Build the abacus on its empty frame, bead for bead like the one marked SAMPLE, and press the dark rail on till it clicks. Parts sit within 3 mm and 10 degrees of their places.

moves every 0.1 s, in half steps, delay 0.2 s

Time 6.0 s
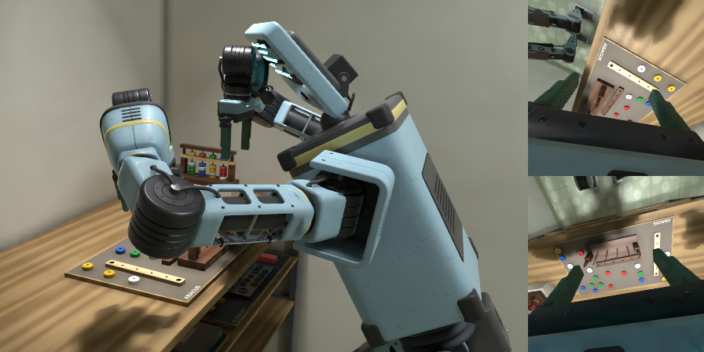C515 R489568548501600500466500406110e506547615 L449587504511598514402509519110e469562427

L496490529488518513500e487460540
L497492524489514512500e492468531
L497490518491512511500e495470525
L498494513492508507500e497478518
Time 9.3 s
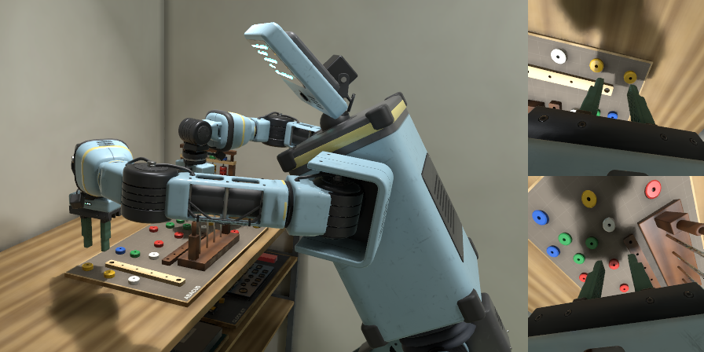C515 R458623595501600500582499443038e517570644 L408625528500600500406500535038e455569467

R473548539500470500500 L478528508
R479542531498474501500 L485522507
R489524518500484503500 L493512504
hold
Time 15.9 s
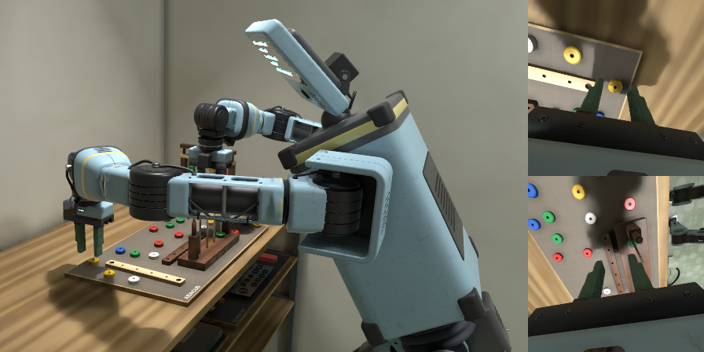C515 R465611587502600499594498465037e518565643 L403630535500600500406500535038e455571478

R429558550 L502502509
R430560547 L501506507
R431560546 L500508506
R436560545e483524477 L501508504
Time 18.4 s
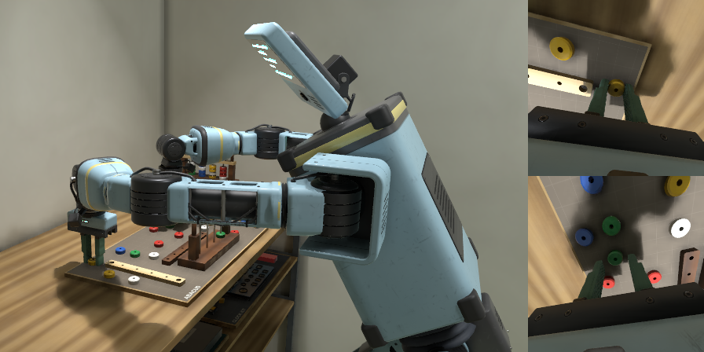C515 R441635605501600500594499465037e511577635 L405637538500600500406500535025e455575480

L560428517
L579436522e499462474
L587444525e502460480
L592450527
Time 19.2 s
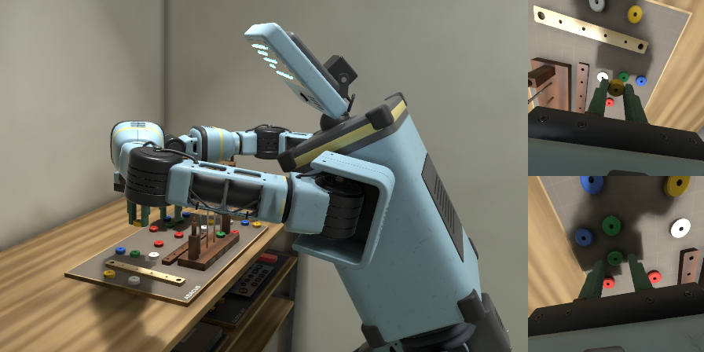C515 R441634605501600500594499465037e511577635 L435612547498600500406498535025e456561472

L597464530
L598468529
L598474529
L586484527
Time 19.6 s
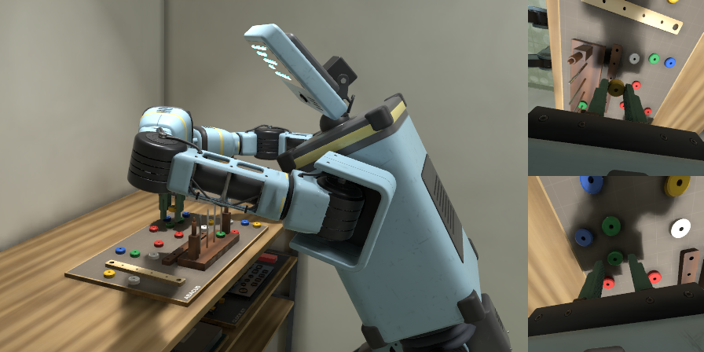C515 R441634605501600500594499465037e511577635 L459603554499600501406499535025e457555476

L569498522
L544504515
L520504504
hold
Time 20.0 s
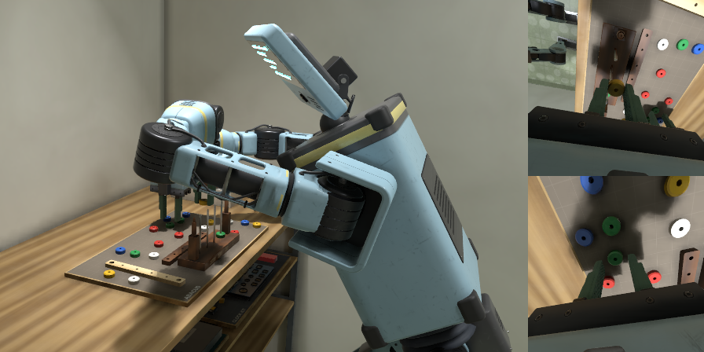C515 R441634605501600500594499465037e511577635 L471602558499600500406499535025e458553482

hold
L498500501
R498506501 L498502501
R497518500 L500508503
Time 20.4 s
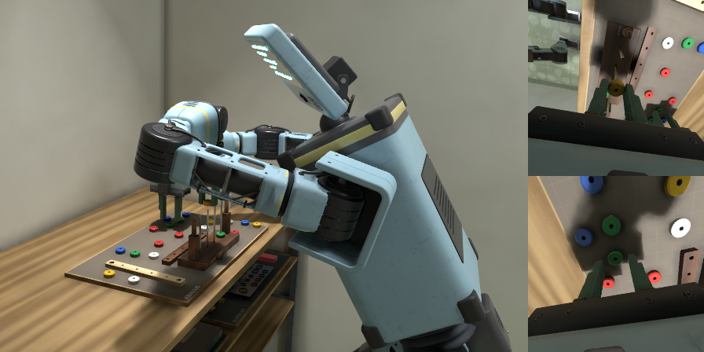C515 R441635605501600500594499465037e511577635 L472603558499600501406499535025e458553482

R497526500 L500518503e499502498
R500526500 L500526500
R500518500 L500540500
L499562498
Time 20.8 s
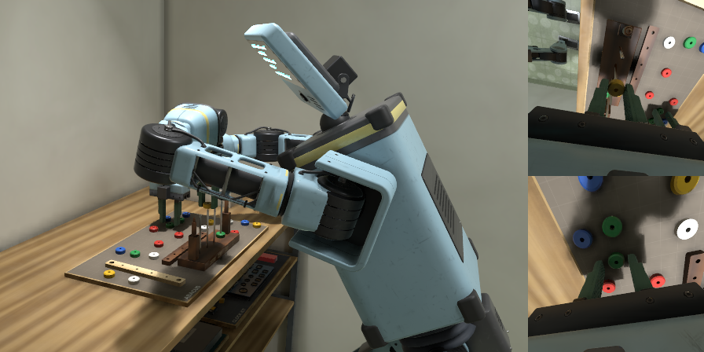C515 R440639605501600500594499465037e511579634 L472607558499600500406499535025e458554482

L500576500
L500580500e494540502
L500566500e497528503
L500540500
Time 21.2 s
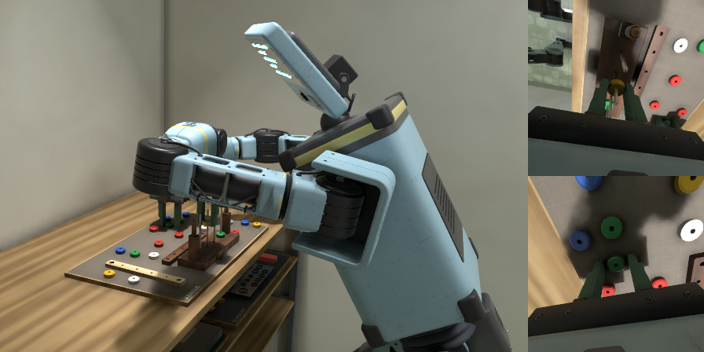C515 R440640605501600500594499465037e511580634 L472623558499600500406499535025e456562483

L500516500
L500508500
hold
hold
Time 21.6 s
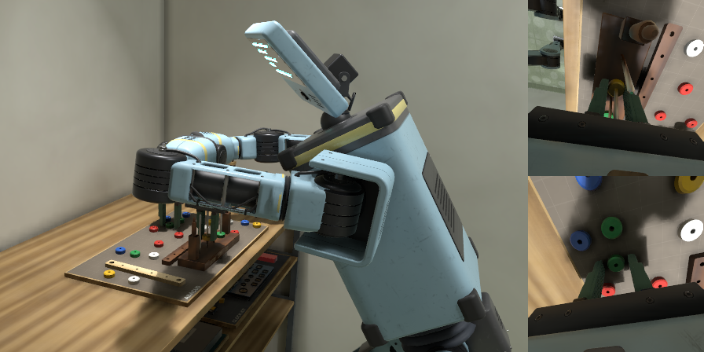C515 R440640605501600500594499465037e511579634 L472627558499600500406499535025e456564483

R500500500500500500462 L500500500500500500514
L500500500500500500513
hold
hold
hold
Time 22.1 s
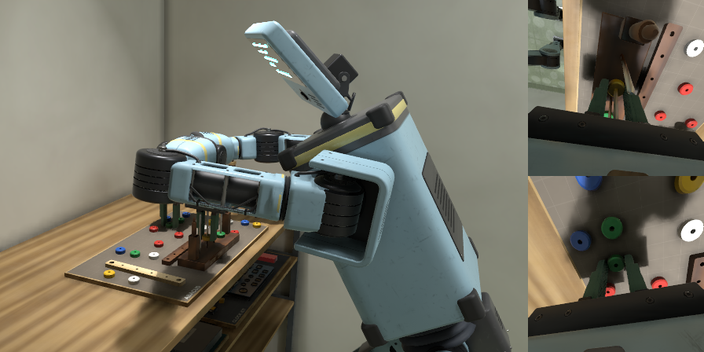C515 R440640605501600500594499465025e511579634 L472627558499600501406499535025e456565483

hold
hold
hold
R503496500 L500494500
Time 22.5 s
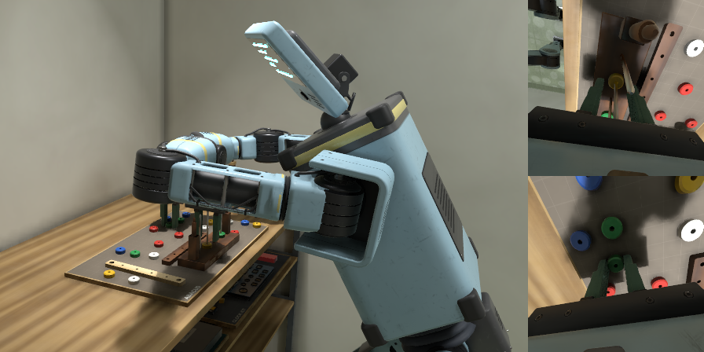C515 R440640605501600500594499465024e511579634 L472627558499600500406499535038e456565483

R510474494 L500462500
R522450486 L500428500
R538438473 L497406500
R553438463 L490404498
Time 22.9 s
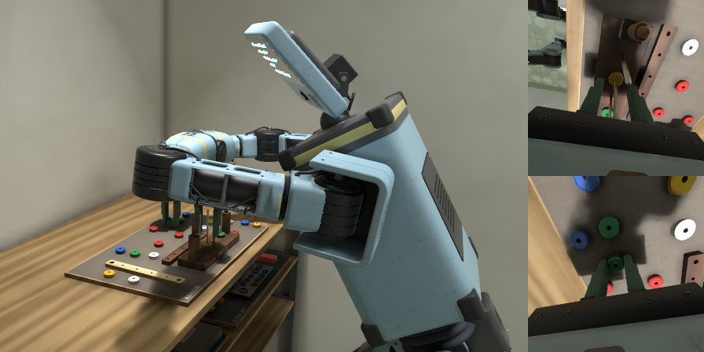C515 R442635604500600500594500465024e512577636 L472619558499600501406499535038e456561483

R560440459 L462428490e507460486
R561440458e517468523 L435462485
R563442457e514466517 L419508480
R563444457e509470511 L419544480
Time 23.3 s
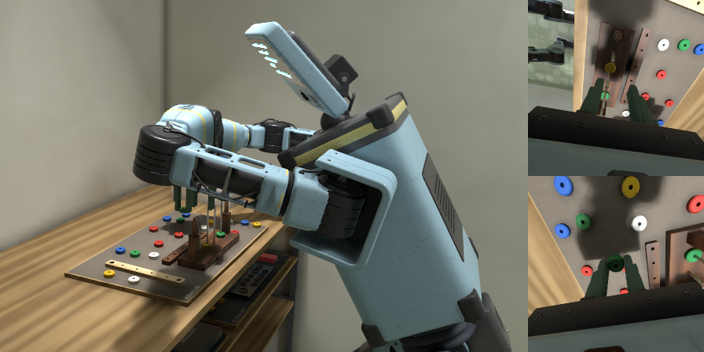C515 R454622595500600500594500465024e516572642 L464604557499600500406499535038e458553480

R563448454e505476506 L426570481
R566450454e505472503 L432576482
R566450454 L437576485
R563458457 L444578487
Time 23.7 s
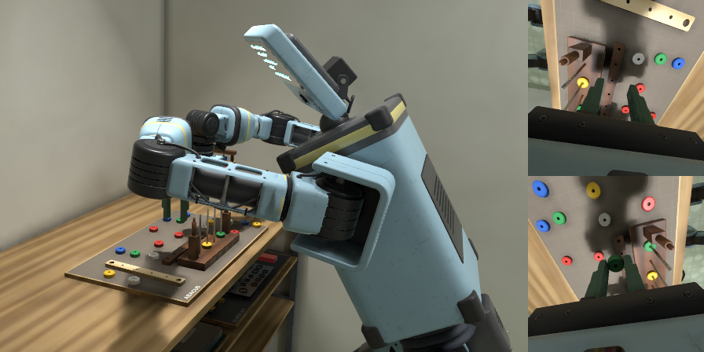C515 R468610586500600500594500465024e518565644 L448616552500600500406500535038e456561476

R553480463 L458576488
R538492473 L474556494
R521500485 L489530496
hold
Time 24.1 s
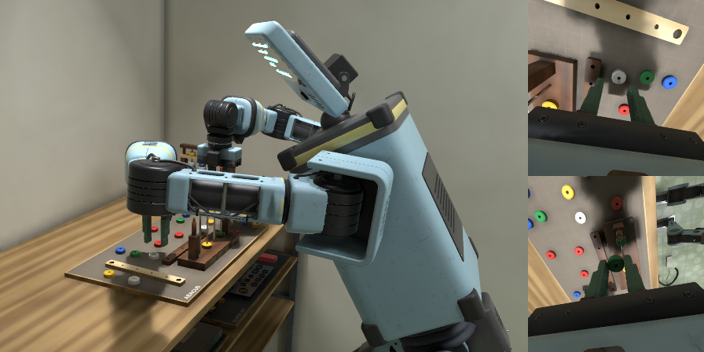C515 R479604578501600500594499465024e518562643 L439631550500600500406500535038e455569475

R502500499 L500500500
hold
L500502500
R500506500 L501512502
R500512500 L501522502
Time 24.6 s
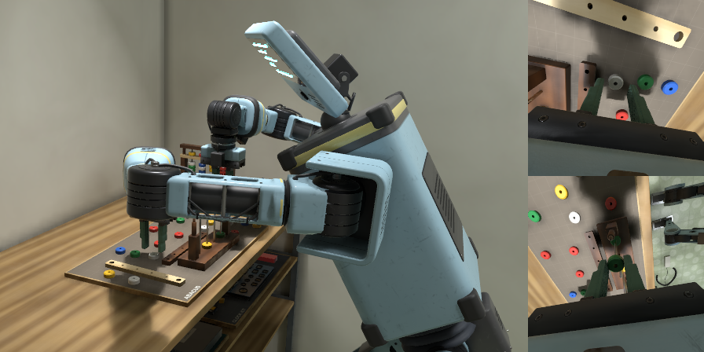C515 R480604577501600500594499465024e518562643 L438632550499600500406499535038e455570475

R498522501 L500526503
R498530501 L498522501
R500552500 L500512500
R500572500
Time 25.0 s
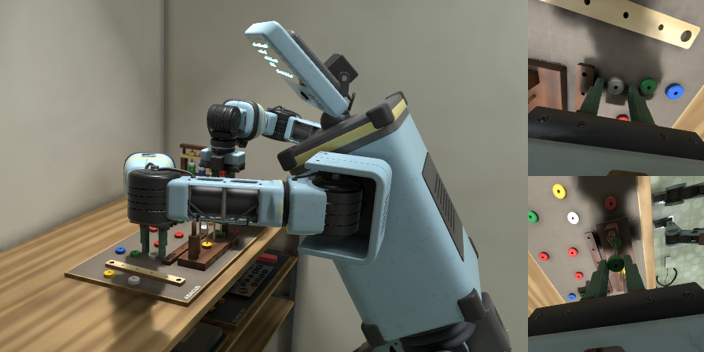C515 R480608577501600499594499465024e518565643 L438637550499600500406499535038e455573475

R500582500e501538504
R500578500
R500554500
R498528501
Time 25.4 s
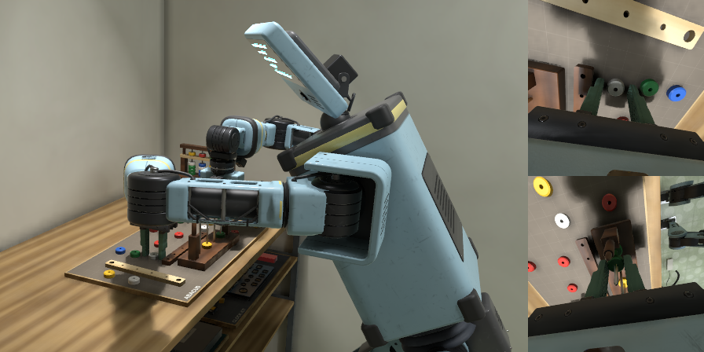C515 R480625577501600500594499465024e518573644 L439638550499600500406499535038e455573475

R498510501
R500504500
hold
hold
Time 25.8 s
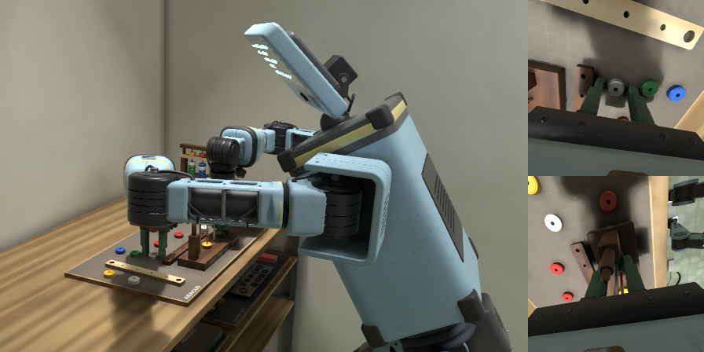C515 R480628577501600500594499465024e518575644 L438637550499600500406499535038e455573475

R500500500500500500515 L500502500500500500462
R500500500500500500513
L500500500
hold
